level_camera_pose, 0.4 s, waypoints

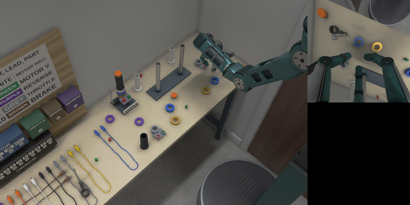R 288 1205 1071, 10 99 7, -81 13 -57, 36, tips 0 -31 153, 21 12 153, -21 12 153. Base. Camera 1338, -1 82 57, 100 1 0
R572801518510599507419513443036t500500500i500500500m500500500 B500500500

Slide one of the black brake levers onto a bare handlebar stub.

R583798522512598512452517414024t500509499i494497498m506497498
